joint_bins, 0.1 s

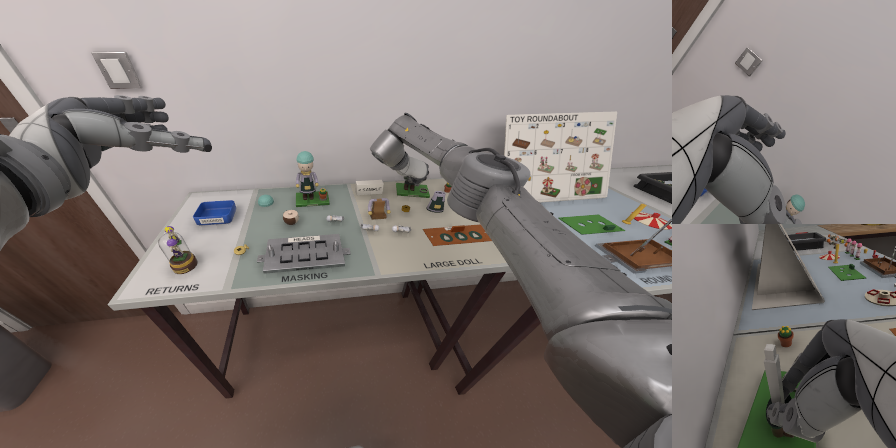R joints 84 34 -68 30 -143 86 -42, 878 -391 55, 57 -20 -80, -37 -93 -3, 0, tips 17 39 133, 17 59 135, 7 48 68, -11 47 60. L joints -11 133 52 144 -134 58 5, 484 158 377, 68 -71 -17, -73 -67 -12, 104, tips 9 10 133, 25 -112 135, 7 -113 135, -11 -113 131. Torso joints 554. Base. Camera 139 -10 464, 77 -10 -62, -13 -99 0

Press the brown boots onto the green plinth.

128 127 128 127 128 127 128 0 128 128 128 128 128 128 128 128 128 128 128 128 128 128 128 128 128 128 128 255 128 128 128 128 128 128 128 128 128 128 128 128 128 128 128 128
